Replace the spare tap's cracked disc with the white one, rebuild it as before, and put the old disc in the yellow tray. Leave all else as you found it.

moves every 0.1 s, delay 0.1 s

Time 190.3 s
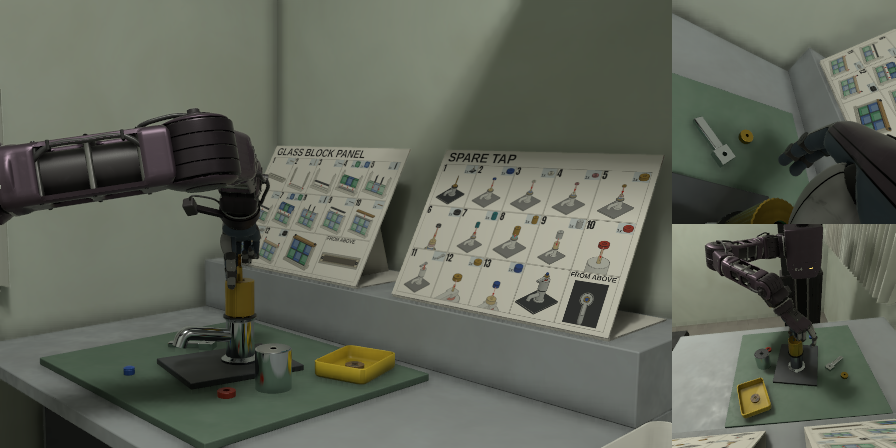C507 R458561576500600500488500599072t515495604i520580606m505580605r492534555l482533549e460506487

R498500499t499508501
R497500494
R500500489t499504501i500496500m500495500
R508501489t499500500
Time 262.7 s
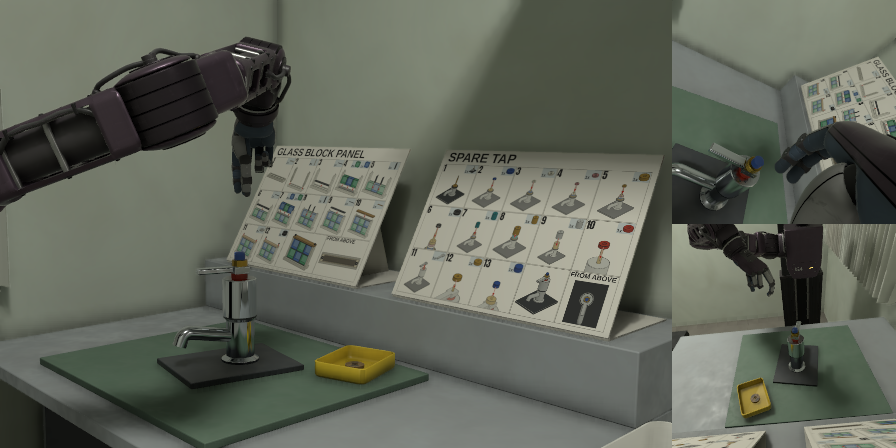C507 R467520545500600500480500598051t512508604i520570605m505571605r492534555l482533550e456492461

done
